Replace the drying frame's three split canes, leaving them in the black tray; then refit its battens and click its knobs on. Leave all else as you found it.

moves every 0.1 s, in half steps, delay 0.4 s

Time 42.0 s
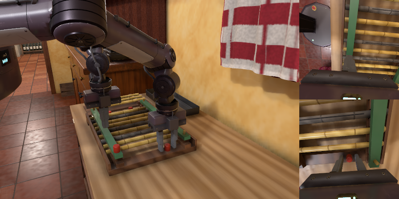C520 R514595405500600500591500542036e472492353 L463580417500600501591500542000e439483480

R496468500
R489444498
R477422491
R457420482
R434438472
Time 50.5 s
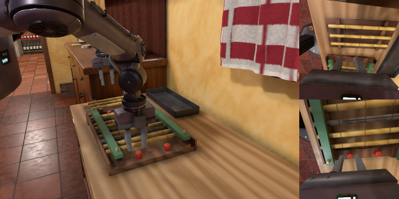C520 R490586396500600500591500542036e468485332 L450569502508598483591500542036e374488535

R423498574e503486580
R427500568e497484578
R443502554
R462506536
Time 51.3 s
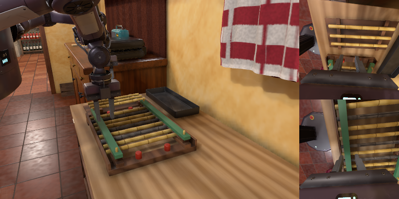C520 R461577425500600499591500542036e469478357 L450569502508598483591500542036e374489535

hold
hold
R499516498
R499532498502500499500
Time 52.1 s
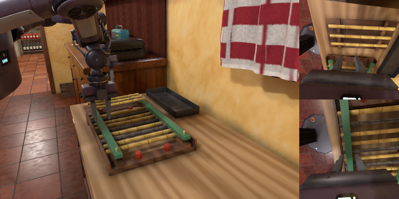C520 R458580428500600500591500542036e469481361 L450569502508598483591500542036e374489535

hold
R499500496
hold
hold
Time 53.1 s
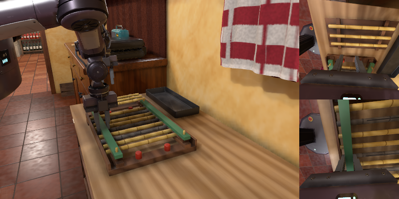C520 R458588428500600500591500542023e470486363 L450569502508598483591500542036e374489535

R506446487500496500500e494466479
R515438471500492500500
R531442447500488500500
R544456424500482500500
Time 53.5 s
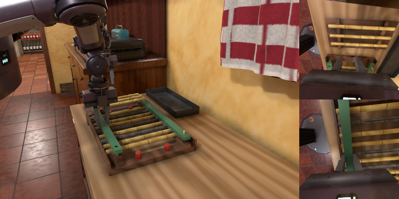C520 R458583428500600500591500542023e469483361 L450568502508598483591500542036e374488535

R550472413500480500500
R554482411500478500500e482486419
R556490410500478500500e479490422
R556494410499478498500e478496429
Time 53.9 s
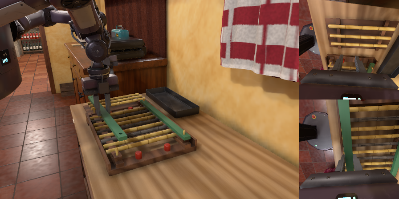C520 R462571422500600500588500547023e468475352 L450569502508598482591500542036e374488535

R554498411499478498500e478500436
R554500411500478500500
R555502409500478500500
R553508409497478499500
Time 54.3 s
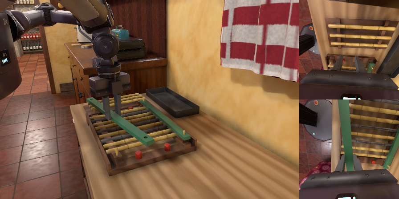C520 R475566402500600501579500561023e464472333 L450568502508598483591500542036e374488535

R554514411497478499500
R553522414499478498500e485510471
R552534416499480498500e489516476
R549544421500480500500e499536481
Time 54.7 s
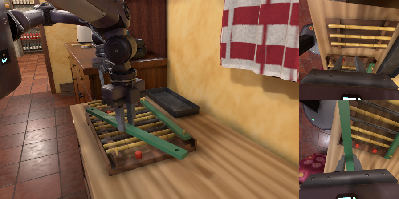C520 R487566383500600501567500574023e459473318 L450569502508598483591500542036e374488535

R542560431500482500500e504550481
R536572442499486498500e510552492
R526582456499488498500e513552499
R517584470e515554507
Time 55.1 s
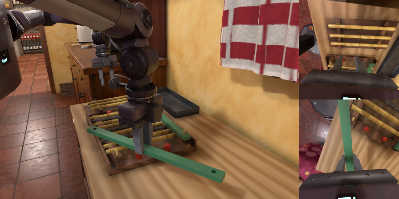C520 R499572364500600500555500584023e455476310 L450569502508598483591500542036e374488535

R507570485499496498500e512538508
R500548496 Le506494498
R498526501
R498512501502500499514e503516501
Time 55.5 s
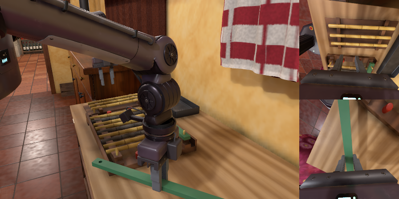C520 R508588351500600500544500590023e456487307 L450568502508598483591500542036e374488535

R497506499
hold
hold
hold
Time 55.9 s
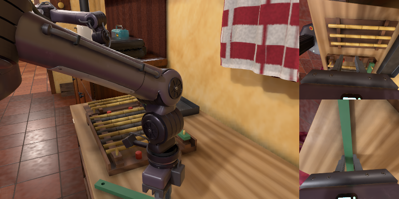C520 R509600349500600500543500590023e458493309 L450568502508598483591500542036e374488535

hold
hold
hold
hold
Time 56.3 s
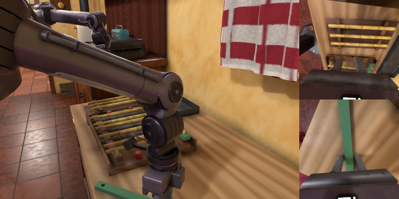C520 R509601348500600500543500590037e458494308 L450568502508598483591500542036e374488535

hold
R498498501
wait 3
R498478501
R499454503
R499430515500504500500
R497420531501506502500
R499432560503512503500
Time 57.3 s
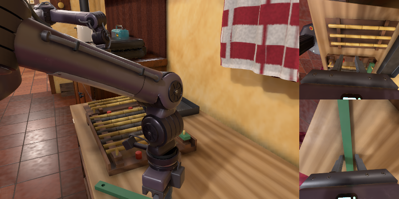C520 R509600349500600500543500590037e458494308 L450569502508598483591500542036e374488535

R501452587506518504500
R502470600506520504500e535486557
R499480605506520504500
R499486605506520504500
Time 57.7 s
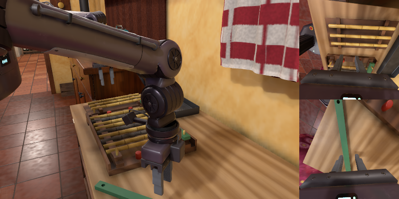C520 R509585354500600501546499589037e456490307 L450568502508598483591500542036e374488535

R499492605506520504500
R501494604508520503500
R501496604508520503500
R501496604506520504500
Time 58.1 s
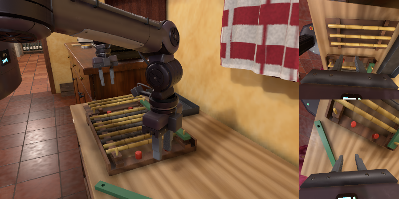C520 R510579377497600506559497581037e463487318 L450569502508598483591500542036e374488535

R499498605507520506500
R499498605507520506500e512510588
R500498603506520504500
R501498604506520504500
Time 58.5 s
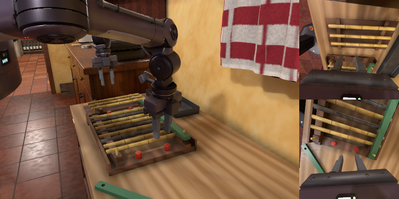C520 R510578400495599511571496570037e469489333 L450569502508598483591500542036e374488535

R500500603507520506500
R502498600507520506500
R499498592505518507500
R499496571503514503500
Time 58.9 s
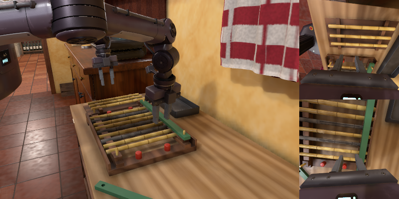C520 R510578424492598516581497558037e472492352 L450569502508598483591500542036e374488535

R499498548503510501500
R499498526503506501500
R499498513503504501500e487498528
Re494496513
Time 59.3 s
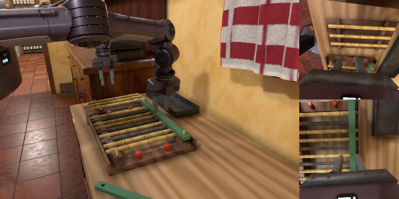C520 R510578446490597521589500546037e468496375 L450569502508598483591500542036e374488535

hold
hold
hold
hold
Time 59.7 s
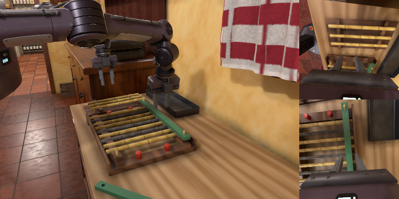C520 R511578453490597522591500542037e464496385 L450568502508598483591500542036e374488535

hold
R493498492
hold
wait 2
R497516497
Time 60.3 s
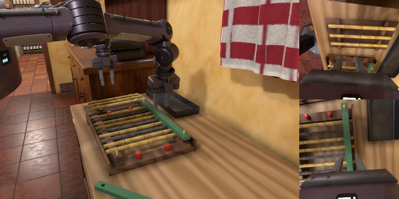C520 R511578452490597522591500542037e465496384 L450569502508598483591500542036e374487535

R496534495
R496540495
R496536495500498500463
R496526495
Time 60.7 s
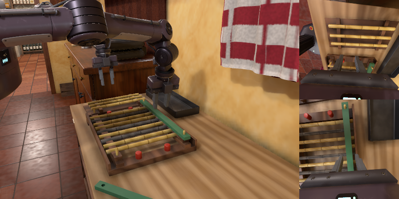C520 R510578452490597523591500542037e465496383 L450569502508598483591500542036e374487535

R497514497
hold
R496500495
hold
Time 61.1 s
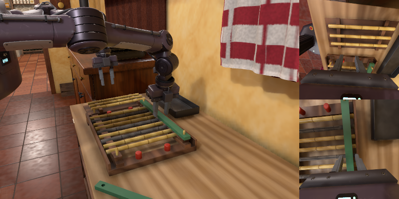C520 R510587452489597522590500543037e464501385 L450569502508598483591500542036e374487535

hold
hold
hold
R496484495
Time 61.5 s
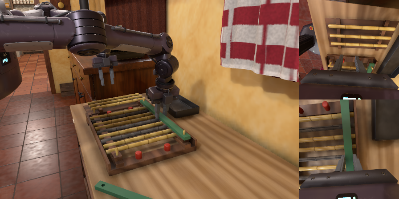C520 R510588452489597522590500543023e464502386 L450569502508598483591500542036e374487535

R496468495
R496458495
R497454493500502500500
R510442477500510500500
R523438455500520500500
R539452434497530499500e516466451
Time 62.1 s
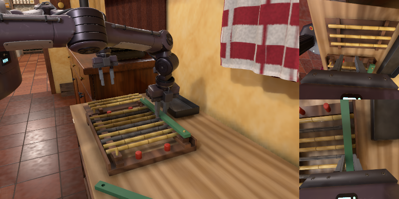C520 R511585452489597522591500542023e464500385 L450569502508598483591500542036e374487535

R549472420497538499500
R555486413498540501500
R557496412498542501500
R557506414500542500500
